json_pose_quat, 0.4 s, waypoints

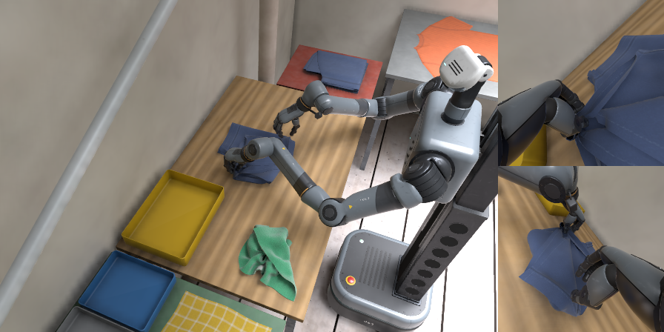R 589 -66 104, 0 0 -100, 88 48 0, 26, tips 17 25 123, 25 68 125, 6 68 124, -15 69 121. L 732 132 33, 7 0 -100, -99 12 -7, 0, tips 17 -38 123, 24 -55 124, 6 -54 125, -13 -48 121. Base. Camera 263 1069 1234, 26 -60 -75, -92 -40 0
{"right": {"position": [0.589, -0.066, 0.104], "rotation": [0.000, -0.512, -0.859, -0.002], "gripper": 0.026, "thumb": [0.017, 0.025, 0.123], "index": [0.025, 0.068, 0.125], "middle": [0.006, 0.068, 0.124], "ring": [-0.015, 0.069, 0.121]}, "left": {"position": [0.732, 0.132, 0.033], "rotation": [0.024, -0.665, 0.746, -0.023], "gripper": 0.000, "thumb": [0.017, -0.038, 0.123], "index": [0.024, -0.055, 0.124], "middle": [0.006, -0.054, 0.125], "ring": [-0.013, -0.048, 0.121]}, "base": [0.000, 0.000, 0.000]}

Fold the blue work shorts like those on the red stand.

{"right": {"position": [0.558, -0.029, 0.094], "rotation": [0.001, -0.515, -0.857, -0.001], "thumb": [0.017, 0.026, 0.123], "index": [0.026, 0.068, 0.124], "ring": [-0.014, 0.069, 0.122]}, "left": {"thumb": [0.022, -0.075, 0.103], "index": [0.022, -0.034, 0.114], "middle": [0.006, -0.040, 0.118]}}
